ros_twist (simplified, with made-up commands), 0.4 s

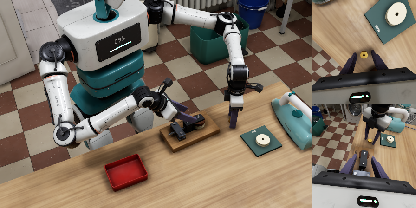R 444 95 980, 13 69 -71, 98 -18 0, 58. L 515 282 877, 0 0 -100, 74 -67 0, 58. Base. Camera 1206 -596 2078, -57 41 -71, 61 79 -4

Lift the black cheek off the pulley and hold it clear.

right_twist: {linear: {x: 0.003, y: 0.013, z: -0.018}, angular: {x: 0.00, y: 0.00, z: -0.03}}
right_gripper: {position: 0.050}
left_twist: {linear: {x: 0.000, y: 0.000, z: 0.030}, angular: {x: 0.00, y: 0.00, z: 0.00}}
left_gripper: {position: 0.058}
cmd_vel: {linear: {x: 0.000, y: 0.000}, angular: {z: 0.000}}
